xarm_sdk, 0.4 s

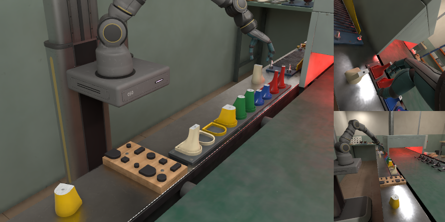R 450 390 882, 0 0 -100, 92 39 0, 46, tips 13 10 105, 20 68 105, 5 69 106. Base. Camera 966 -828 1277, -56 70 -44, 78 62 0
arm.set_servo_cartesian([450.0, 389.8, 882.3, -179.8, -0.1, 113.3])
arm.set_gripper_position(483)
arm.move_thumb(12.9, 10.3, 104.6)
arm.move_index(20.5, 68.4, 105.4)
arm.move_middle(5.4, 69.0, 105.7)
base.move(0.0, 0.0, 0.0)

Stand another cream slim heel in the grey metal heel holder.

arm.set_servo_cartesian([430.8, 433.8, 871.6, -180.3, -0.2, 96.5])
arm.set_gripper_position(487)
arm.move_thumb(13.0, 9.8, 104.6)
arm.move_index(20.5, 68.6, 105.4)
arm.move_middle(5.4, 69.2, 105.8)
base.move(-0.1, -0.1, 0.0)
